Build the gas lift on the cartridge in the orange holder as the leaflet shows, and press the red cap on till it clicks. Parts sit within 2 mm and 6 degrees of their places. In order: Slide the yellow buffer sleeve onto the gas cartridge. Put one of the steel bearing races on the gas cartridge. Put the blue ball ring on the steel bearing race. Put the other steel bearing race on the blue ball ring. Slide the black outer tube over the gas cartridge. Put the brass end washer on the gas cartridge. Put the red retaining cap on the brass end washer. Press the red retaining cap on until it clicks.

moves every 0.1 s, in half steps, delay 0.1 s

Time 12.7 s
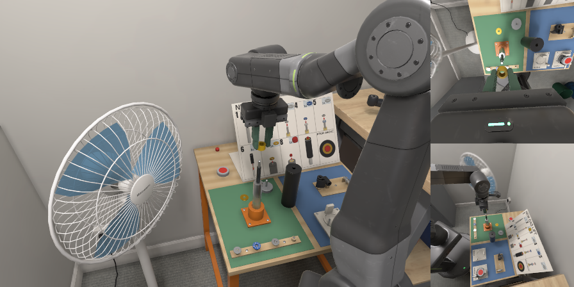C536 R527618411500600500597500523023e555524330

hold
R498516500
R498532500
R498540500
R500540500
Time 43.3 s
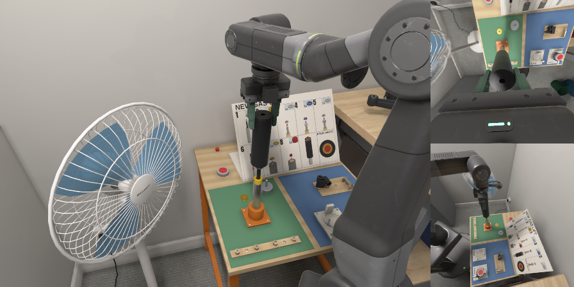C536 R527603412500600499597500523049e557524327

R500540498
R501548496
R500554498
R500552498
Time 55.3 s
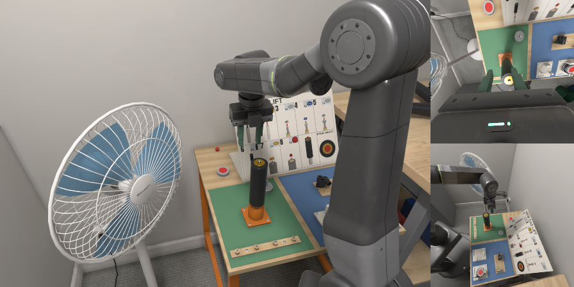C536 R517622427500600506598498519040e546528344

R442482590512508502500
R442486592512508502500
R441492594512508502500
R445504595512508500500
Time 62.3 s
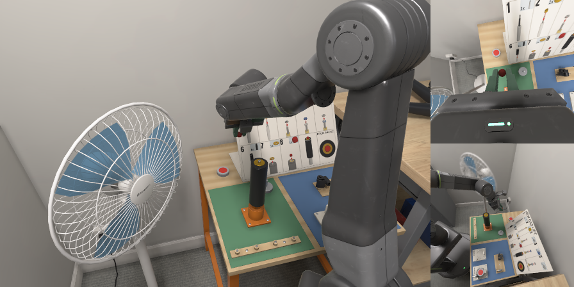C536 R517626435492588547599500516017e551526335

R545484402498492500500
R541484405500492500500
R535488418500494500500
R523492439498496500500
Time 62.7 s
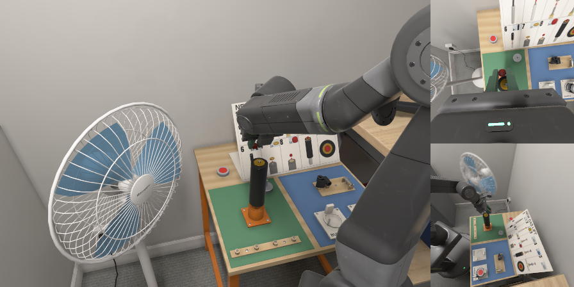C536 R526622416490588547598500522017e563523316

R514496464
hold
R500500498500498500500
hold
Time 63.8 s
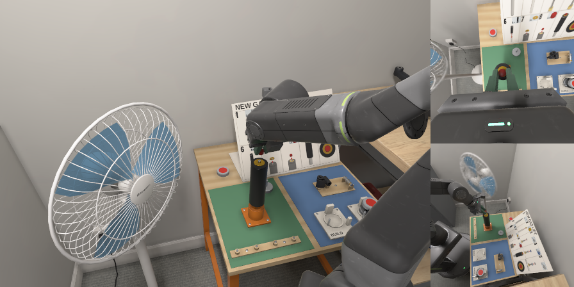C536 R527622411489588546597500523017e566523312

hold
R500510498
R500522500
R500526500
R500522500
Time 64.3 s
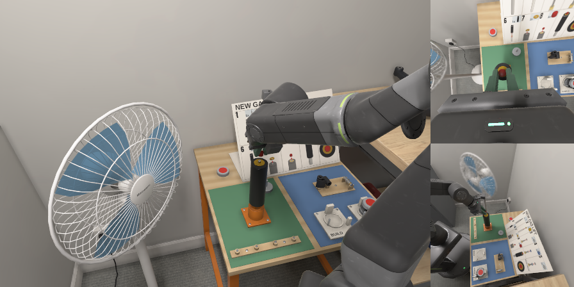C536 R527625411489588546597500523017e564523314

R500518498
R498516500
R500516500
R500514500
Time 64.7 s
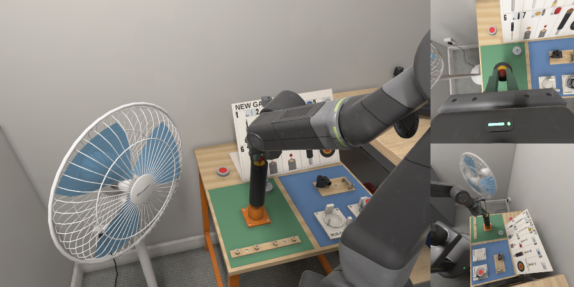C536 R527629411489588546597500523017e563523316

R500508498
hold
hold
hold
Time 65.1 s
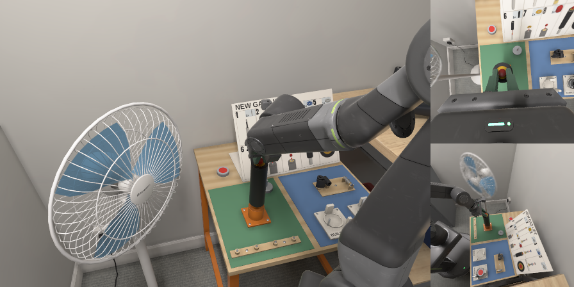C536 R527630411489588546597500523017e562523317

R500500500500502500515
hold
hold
hold
hold
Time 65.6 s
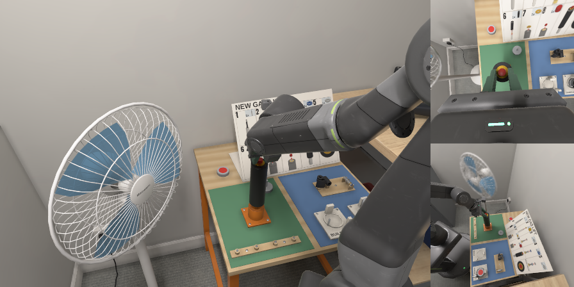C536 R527631411489588546597500523032e562523317

hold
R500498500492500497500
R500494500481500495500
R500492502471500494500
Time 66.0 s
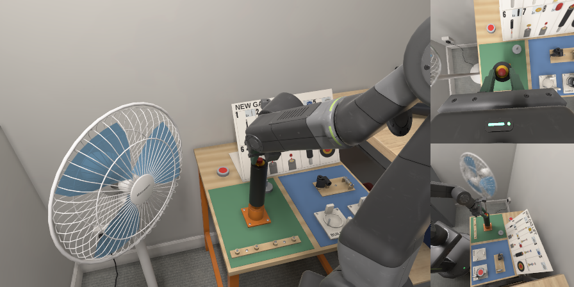C536 R527630411491590543597500523032e562523318

R498492500467500493500
R498492500467500491500
R498490498469498491500
R500488500469498493500
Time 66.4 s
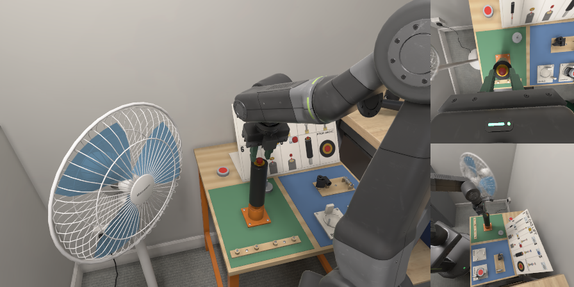C536 R527628412496598520597500523032e558524324

R500488500467500493500
R500492500475500494500
R500496498488500496500
hold
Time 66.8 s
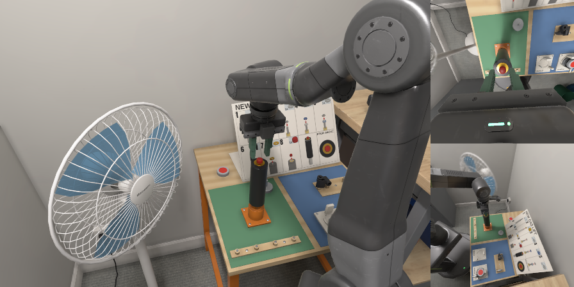C536 R527626412500600500597500523032e553525333

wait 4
R500500498
hold
hold
R500500498500500500468
hold
hold
hold
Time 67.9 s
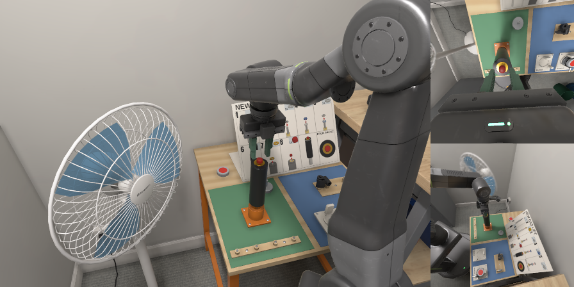C536 R527627411500600500597500523032e553525333

hold
hold
R500500500
R500508500
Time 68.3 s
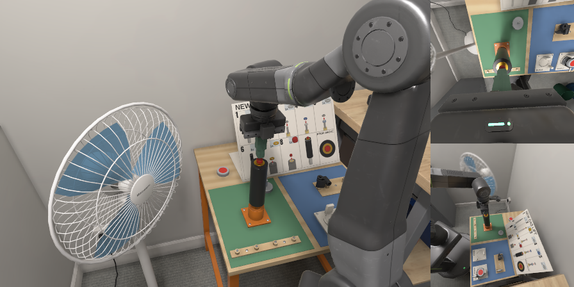C536 R527627412500600500597500523000e553525334

R500516498
R500522498
R500522498
R500528498
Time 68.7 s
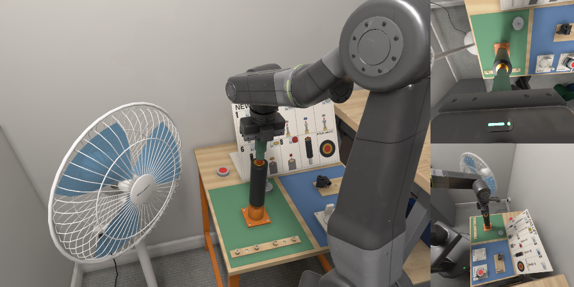C536 R527629412500600501597500523000e552525335

R500536498
R500536498
hold
hold
R500518498
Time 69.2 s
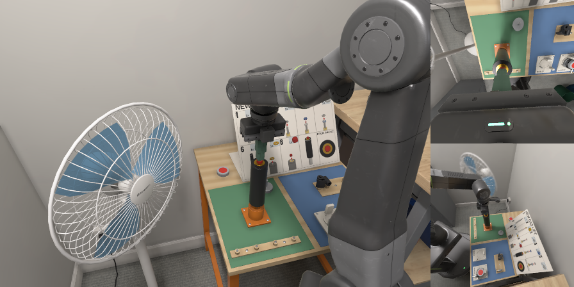C536 R527629412500600502597500524000e552525335

R500500498
R500482500
R500466498
R500472498
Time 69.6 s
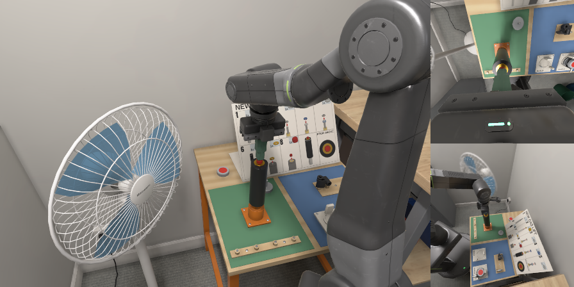C536 R527627412500600500597500523000e553525333

R500488498
hold
hold
R501488492500500500540
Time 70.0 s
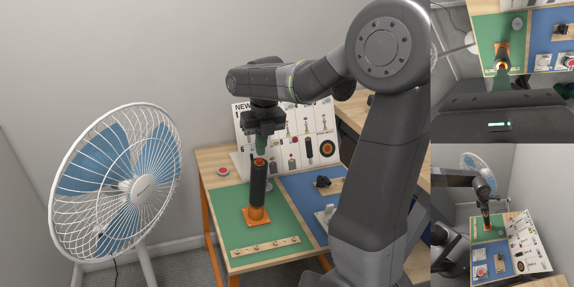C536 R527624412500600500597500523000e553525333

R502472484500500500540
R506452477500500500540
R506438471500500500540
R507430467500500500540
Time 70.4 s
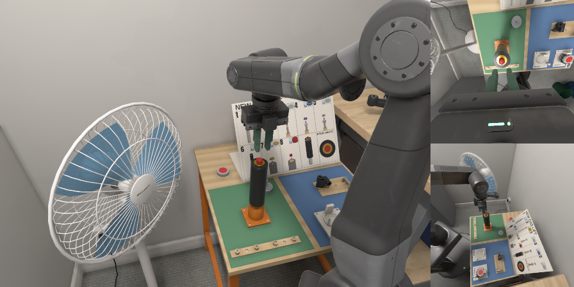C536 R528617408500600500597500523030e556524329

R507432467500500500540
R506448475
R505464483
R501482492
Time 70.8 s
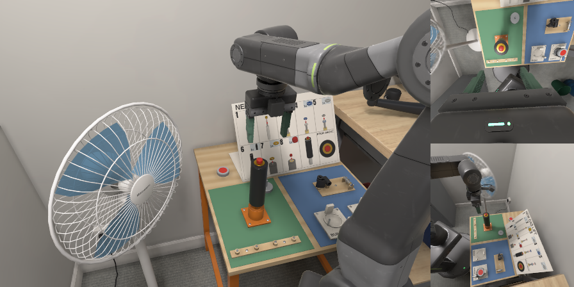C536 R530604402500600500597500523079e562523318

hold
hold
hold
R500500498
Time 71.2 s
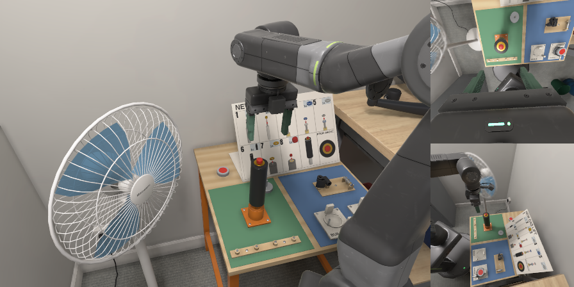C536 R529603402500600500597500523079e562523318

hold
hold
hold
hold
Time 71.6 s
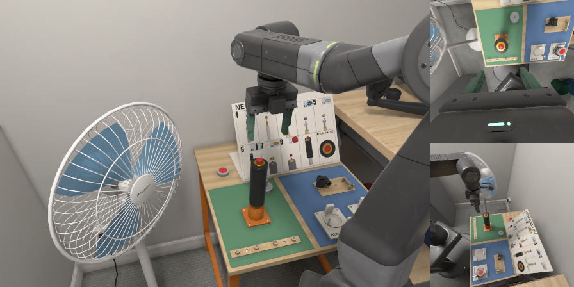C536 R530603402500600500597500523079e562523318

hold
hold
hold
hold
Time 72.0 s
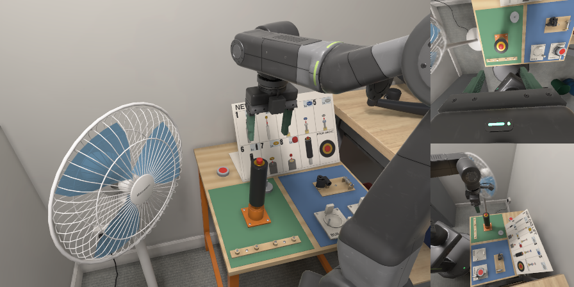C536 R530603402500600500597500523079e562523318

done
